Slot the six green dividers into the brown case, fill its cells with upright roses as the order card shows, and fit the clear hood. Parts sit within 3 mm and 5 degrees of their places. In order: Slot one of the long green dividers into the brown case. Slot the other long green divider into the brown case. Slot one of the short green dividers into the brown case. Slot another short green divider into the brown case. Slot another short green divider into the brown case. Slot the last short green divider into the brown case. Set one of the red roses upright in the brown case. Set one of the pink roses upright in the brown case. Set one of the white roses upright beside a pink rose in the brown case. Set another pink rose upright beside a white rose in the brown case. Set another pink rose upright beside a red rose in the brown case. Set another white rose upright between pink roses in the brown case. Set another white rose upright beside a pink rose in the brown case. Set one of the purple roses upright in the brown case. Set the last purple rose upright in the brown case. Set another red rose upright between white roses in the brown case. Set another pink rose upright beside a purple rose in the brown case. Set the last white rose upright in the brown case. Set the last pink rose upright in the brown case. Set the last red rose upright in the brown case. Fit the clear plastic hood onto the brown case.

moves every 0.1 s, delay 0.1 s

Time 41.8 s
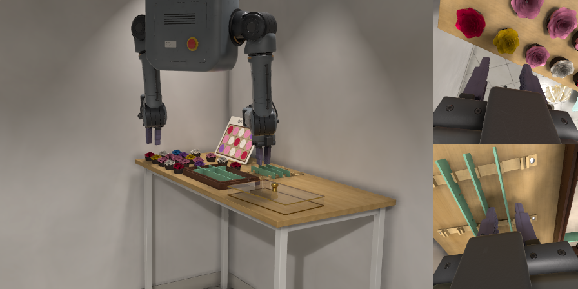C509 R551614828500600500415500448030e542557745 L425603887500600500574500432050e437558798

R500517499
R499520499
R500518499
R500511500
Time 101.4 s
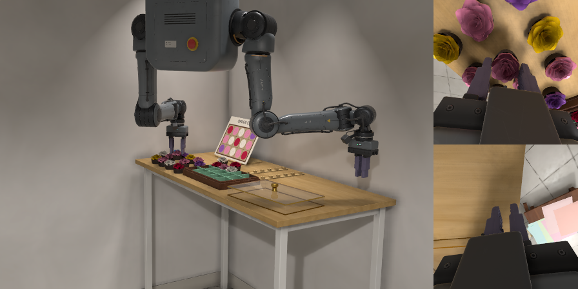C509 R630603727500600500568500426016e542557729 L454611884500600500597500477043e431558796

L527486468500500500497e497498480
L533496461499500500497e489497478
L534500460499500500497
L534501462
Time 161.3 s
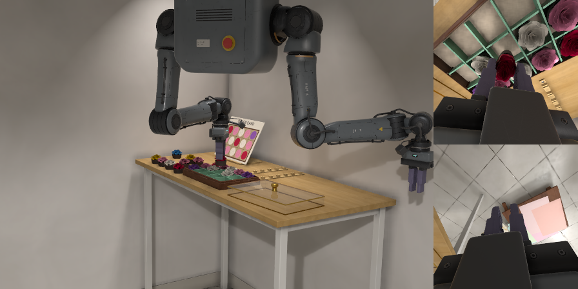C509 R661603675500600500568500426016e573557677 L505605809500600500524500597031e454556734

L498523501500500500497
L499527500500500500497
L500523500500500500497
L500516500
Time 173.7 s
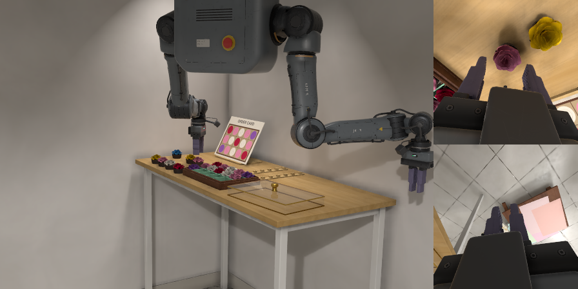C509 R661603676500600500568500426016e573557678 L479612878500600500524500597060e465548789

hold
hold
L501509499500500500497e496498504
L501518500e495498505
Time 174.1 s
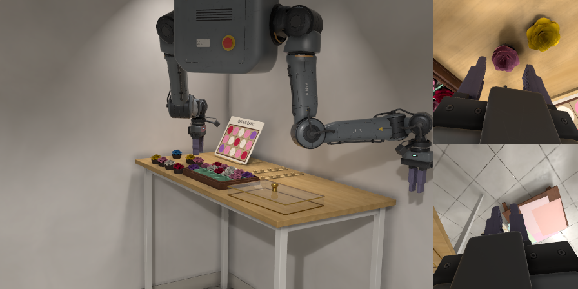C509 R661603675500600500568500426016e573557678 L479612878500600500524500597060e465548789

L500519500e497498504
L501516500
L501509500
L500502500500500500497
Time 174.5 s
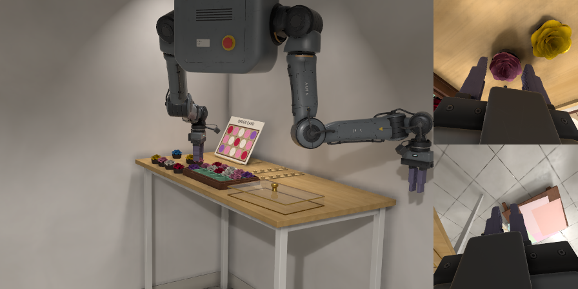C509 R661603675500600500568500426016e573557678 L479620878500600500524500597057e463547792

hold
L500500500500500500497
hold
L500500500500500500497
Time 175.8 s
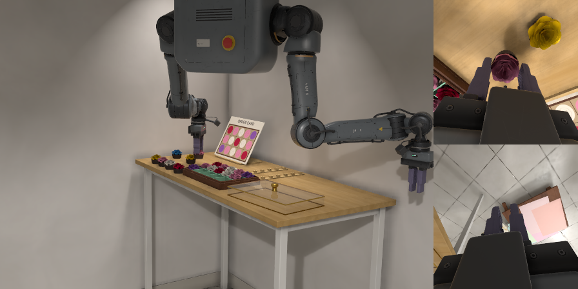C509 R661603676500600500568500426016e573557678 L479608877500600501524499597044e465548789

L503489455499500500497
L504499445499500500497
L504501445499500500497
L504502446499500500497
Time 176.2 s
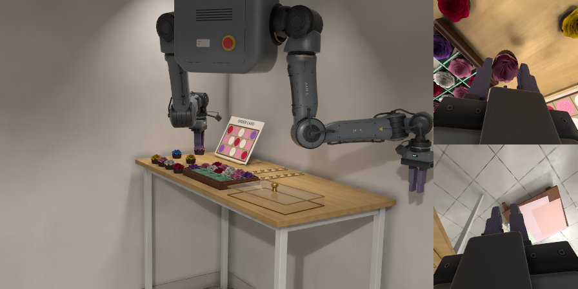C509 R661603675500600500568500426016e573557678 L481603857500600501524499597042e468555772

L504502446500500500497e502506448
L504502445500500500497
L503502447499500500497
L503502453499500500497
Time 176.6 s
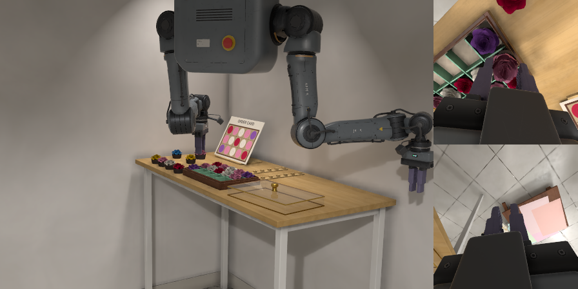C509 R661603675500600500568500426016e573557678 L483604833500600501524499597039e468558748

L503502459499500500497
L502501469500500500497
L501501479500500500497
L501501487499500500497
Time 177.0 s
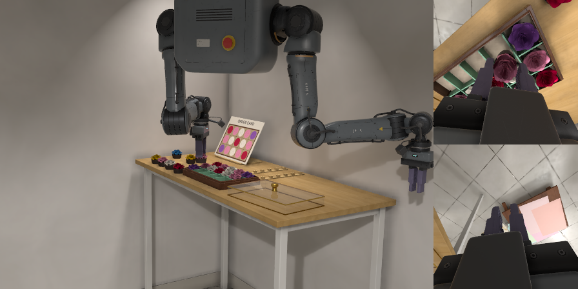C509 R661603675500600500568500426016e573557678 L484604816500600500524500597037e464555729

L501500492499500500497
L501500496500500500497
L500500499500500500497
L499500501500500500497
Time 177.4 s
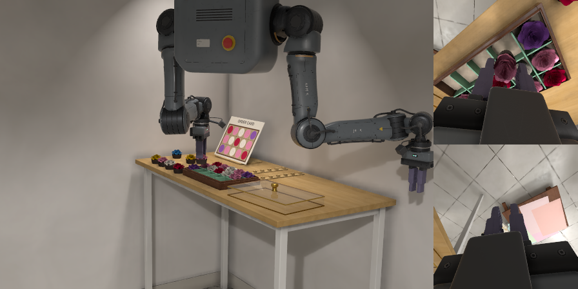C509 R661603675500600500568500426016e573557678 L484604813500600500524500597036e464555727

L500500501500500500497
L500500500500500500497
L500500500500500500497
L500502500500500500497
L500508499500500500497
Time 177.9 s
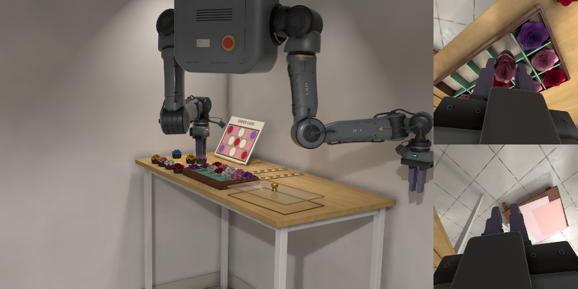C509 R661603675500600500568500426016e573557678 L484604814500600500524500597034e464555727

L499516499500500500497
L499523499500500500497
L500526500500501500497
L500523500500500499497
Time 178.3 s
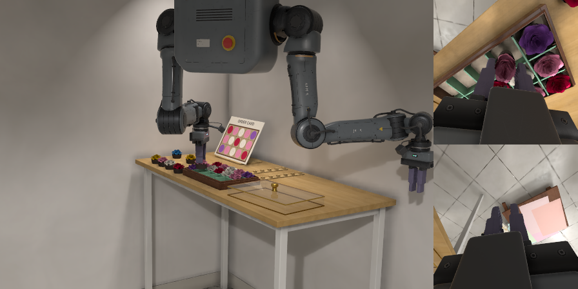C509 R661603675500600500568500426016e573557678 L484611813500600500524500597033e460555727

L500516500500500499497
L500508500500500500497
L500502500500500500497
L500501501500500500497
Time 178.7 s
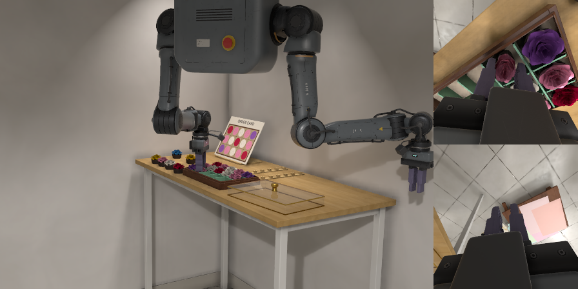C509 R661603675500600500568500426016e573557678 L484618813500600500524500597032e457555729

L500501501500500500497
L500501500501500500528
hold
hold
hold
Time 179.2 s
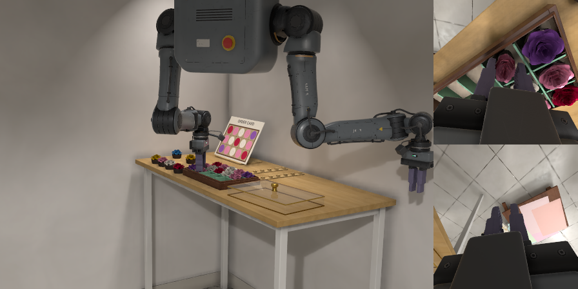C509 R661603675500600500568500426016e573557678 L484618813500600500524500597032e457555728

hold
L499500500
L499498500
L500489500
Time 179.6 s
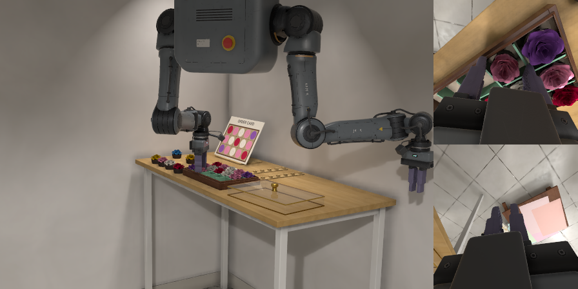C509 R661603675500600500568500426016e573557678 L484618813500600500524500597060e456555729

L499481502
L491482513
L481487526e523505518
L473494536e520506529
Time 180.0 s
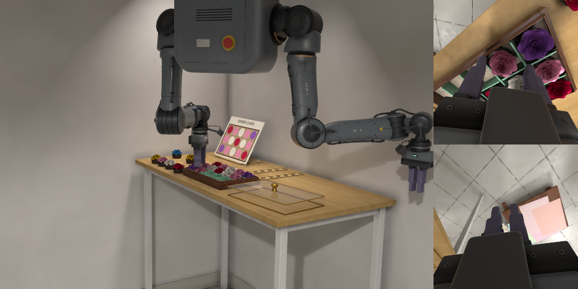C509 R661603675500600500568500426016e573557678 L482612816500600500524500597060e461555729

L469499540
L467501542
L467501542
L468501542
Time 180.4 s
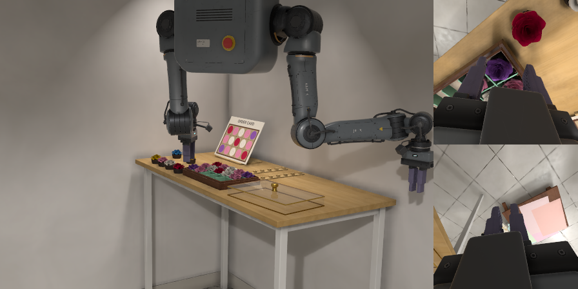C509 R661603675500600500568500426016e573557678 L469611833501600500524500597060e467558744

L468501541
L471501537
L475501532
L482501524
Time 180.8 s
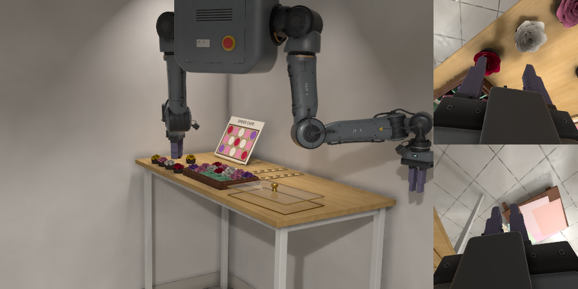C509 R661603676500600500568500426016e573557678 L455612850500600500524500597060e463557762

L488500517
L492501510
L495500505
L498500502
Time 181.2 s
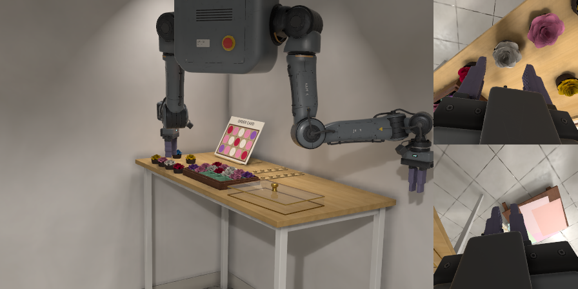C509 R661603676500600500568500426016e573557678 L448612859500600500524500597060e460555770

hold
L500500500
hold
hold
L499509499500500500497
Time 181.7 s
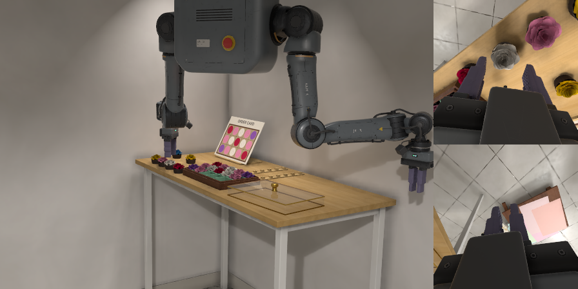C509 R661603675500600500568500426016e573557678 L448612859500600500524500597060e459555771

L498518499
L498519499
L500516500
L501509501
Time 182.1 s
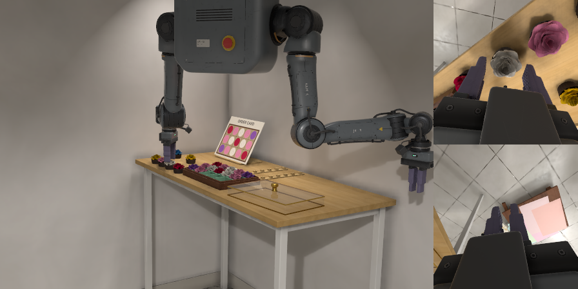C509 R661603675500600500568500426016e573557678 L447618859500600500524500597060e457555770

L500503500500500500497
hold
L500500500500500500497
hold
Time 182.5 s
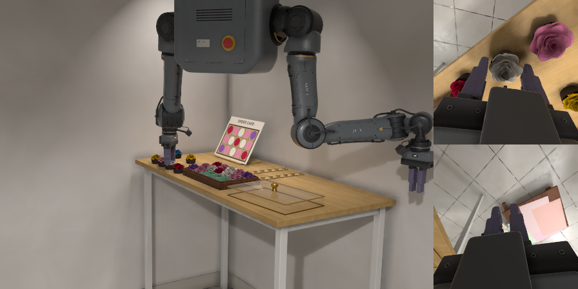C509 R661603675500600500568500426016e573557678 L447620859500600500524500597054e456555771

L500499500500500500497
hold
L500500500500500500497
hold
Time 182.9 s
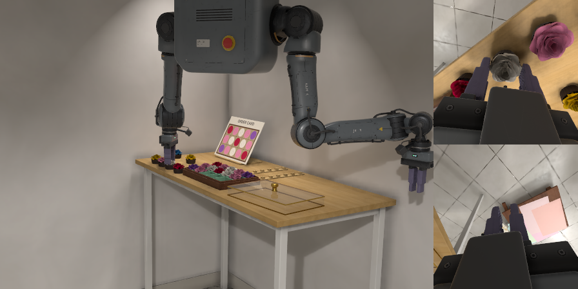C509 R661603675500600500568500426016e573557678 L447620859500600500524500597048e456555770

L500499500500500500497
L500490500500500500497
L500479500500500500497
L502467498500500500497
L507461493500500500497
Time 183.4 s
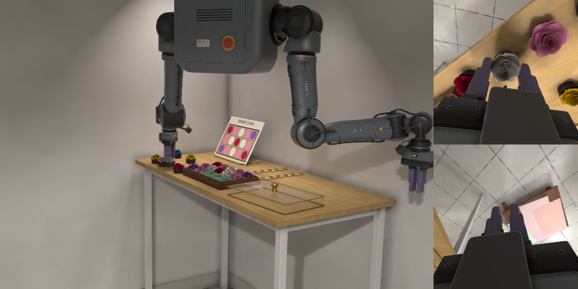C509 R661603675500600500568500426016e573557678 L447615859500600500524500597045e458555770

L516471479500500500497e521503484
L525487465499500500497
L530498458499500500497
L532501457499500500497
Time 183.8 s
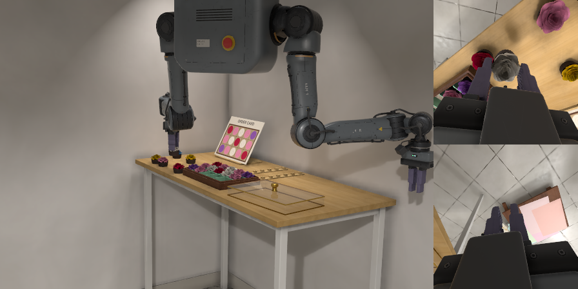C509 R661603676500600500568500426016e573557678 L456603848500600501524499597042e468557758

L532501458499500500497
L531502459500500500497
L531502458500500500497
L531501458499500500497
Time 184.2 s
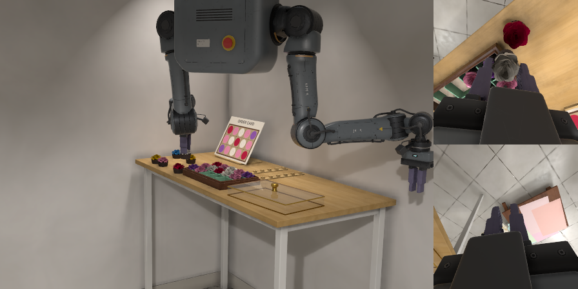C509 R661603676500600500568500426016e573557678 L468603832500600501524500597040e470557743

L531501459499500499497e482494462
L530502460500500499497e476493465
L526502463500500500497e480493473
L523501470500500500497
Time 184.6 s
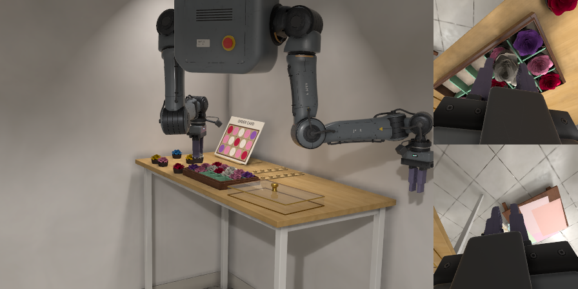C509 R661603676500600500568500426016e573557678 L482604813500600500524500597038e463555726

L518501478500500499497
L512501485500500499497
L508500490499500500497
L504500494499500500497
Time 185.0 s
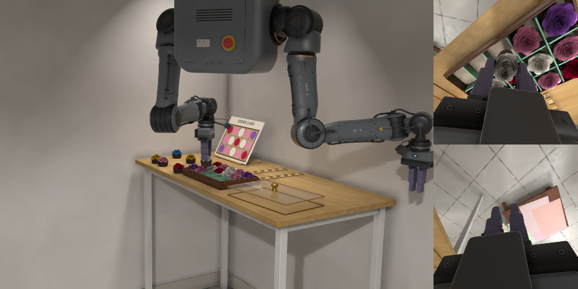C509 R661603675500600500568500426016e573557678 L490604803500600501524499597036e456552720

L502500498500500500497
L501500499500500500497
L500500500500500500497
L500500500500500499497
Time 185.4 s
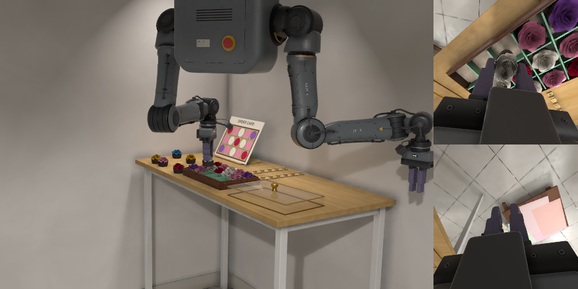C509 R661603675500600500568500426016e573557678 L492604801500600500524500597035e454552720

L500500500500501500497
L500500500500500500497
L500500501500500500497
L500500500500500500497
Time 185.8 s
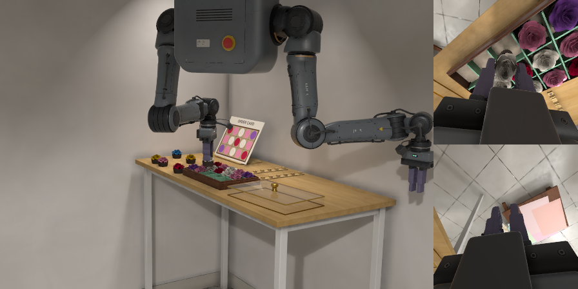C509 R661603675500600500568500426016e573557678 L492604801500600500524500597034e455552719

L500504501500500500497
L500512501500500500497
L501520501500500500497
L500526500500500500497
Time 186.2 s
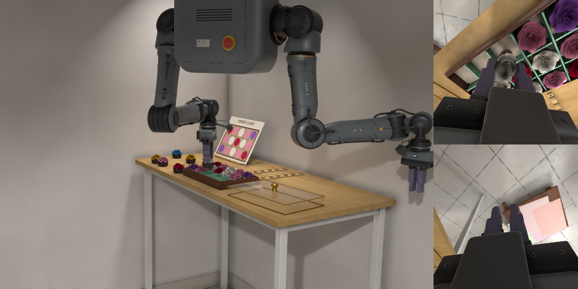C509 R661603675500600500568500426016e573557678 L492607801500600500524500597033e454552720

L500525500500500500497
L500519499500500500497
L500512500500500500497
L500505500500500500497
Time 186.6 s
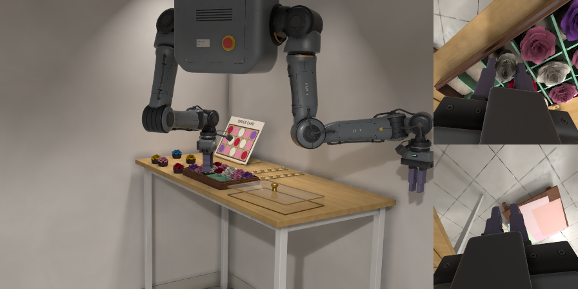C509 R661603675500600500568500426016e573557678 L492617801500600500524500597032e449553723

L500500500500500500497
L500500500500500500497
L500500500500500500497
L500500500500500500529
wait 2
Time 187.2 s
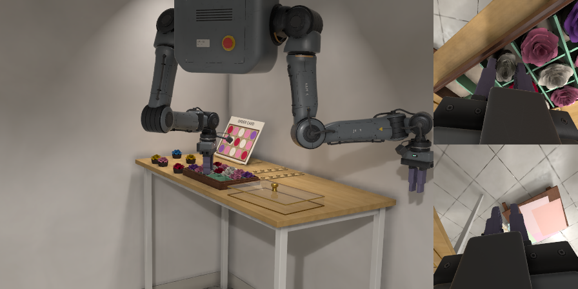C509 R661603675500600500568500426016e573557678 L492618801500600500524500597031e449553724

hold
hold
hold
L500495500
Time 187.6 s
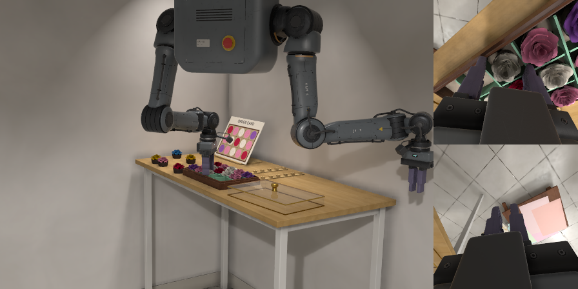C509 R661603675500600500568500426016e573557678 L492618801500600500524500597060e449553724

L500485500
L495481507
L487484519
L479490530
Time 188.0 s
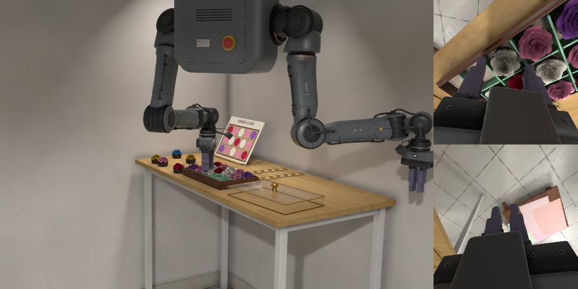C509 R661603675500600500568500426016e573557678 L491613802500600500524500597060e452553722

L473496538
L470500542
L470501542
L469500543
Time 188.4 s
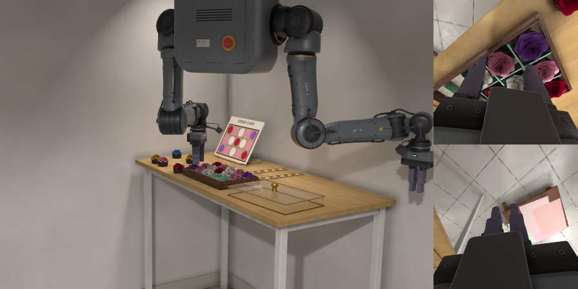C509 R661603675500600500568500426016e573557678 L478611820500600499524501597060e464557734

L469500543
L469501543
L469501542
L469500542
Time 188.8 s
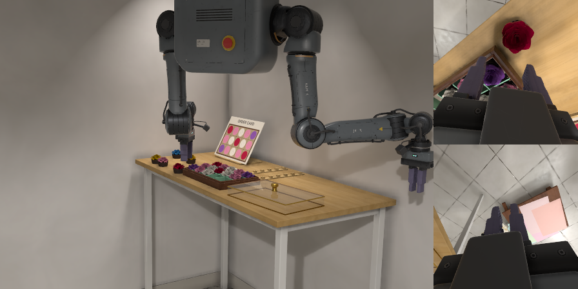C509 R661603676500600500568500426016e573557678 L464611839500600499524501597060e465558752

L470500542
L470501542
L469501542
L471500540
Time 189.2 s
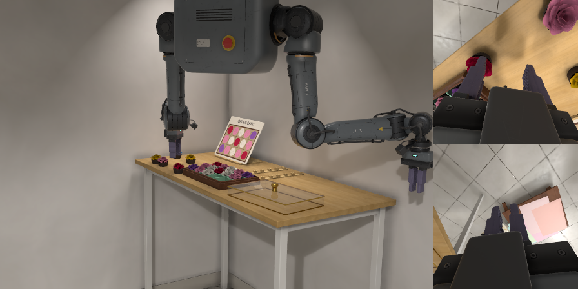C509 R661603675500600500568500426016e573557678 L452612855500600499524501597060e461556767

L475500535
L481500527501500500500
L487500518
L491501512
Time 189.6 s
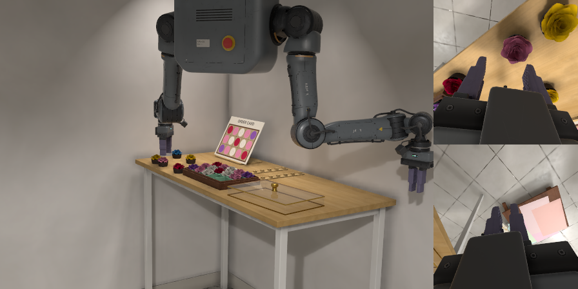C509 R661603676500600500568500426016e573557678 L441612871500600499524500597060e455551782

L495501508e493495510
L497500504
hold
L500500500
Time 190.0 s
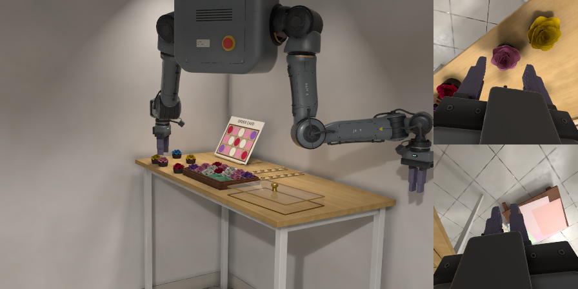C509 R661603676500600500568500426016e573557677 L438612875500600500524500597060e452549787

hold
hold
hold
hold
L500509500500500500497
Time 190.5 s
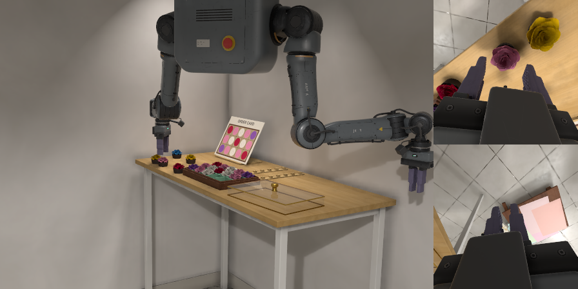C509 R661603675500600500568500426016e573557677 L438612875500600500524500597060e452549787

L499517499
L499519499
L499516500
L500509500500500500497
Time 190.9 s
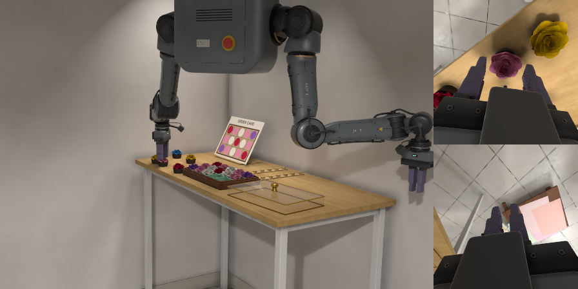C509 R661603675500600500568500426016e573557677 L437619875500600500524500597057e450548787

L500503500500500500497
hold
L500500500500500500497
hold
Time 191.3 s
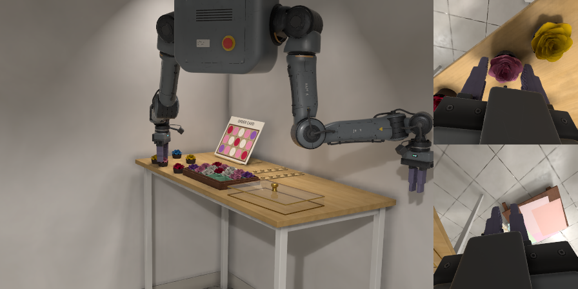C509 R661603675500600500568500426016e573557677 L437620875500600500524500597051e450548788

L500499500500500500497
hold
L500500500500500500497
hold
L500499500500500500497
